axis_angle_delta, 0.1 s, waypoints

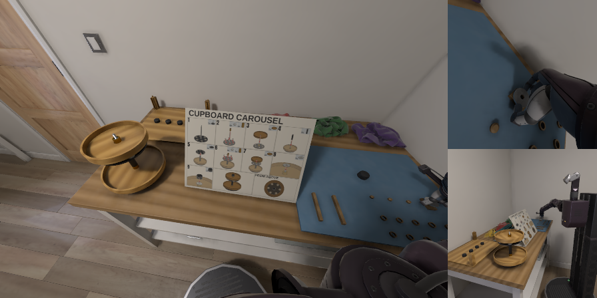R 147 -781 19, 0 0 -100, -16 -99 0, 18, tips 14 18 91, 14 60 92, 5 37 55, -8 34 49, -18 34 44. Base. Head -16 46. Camera 127 -27 530, 67 -19 -72, -28 -96 0

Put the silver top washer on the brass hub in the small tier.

position: -0.1 0.0 0.9; rotation: -0.55 0.83 0.03 0.7; gripper: 0.4; thumb: 0.0 0.3 -0.1; index: 0.1 -0.5 -0.1; middle: 0.0 0.0 -0.1; ring: 0.0 -0.1 0.1; little: 0.0 0.0 0.0
base: 0.0 0.0 0.0
head: -0.2 0.0
